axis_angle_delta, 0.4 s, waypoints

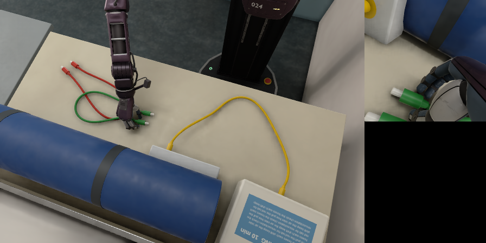R 545 -347 14, 9 27 -96, 99 -7 7, 25, tips 13 20 104, 20 57 105, 5 58 105, -9 34 55, -18 33 50. Base. Camera 766 -67 898, -28 -13 -95, -27 96 -5

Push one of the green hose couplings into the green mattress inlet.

position: 0.0 0.0 0.0; gripper: 0.9; thumb: 0.0 0.8 0.0; index: 0.0 -1.0 0.0; middle: 0.0 -0.9 0.0; ring: 0.0 0.1 -0.1; little: 0.0 0.0 0.0
base: 0.0 0.0 0.0
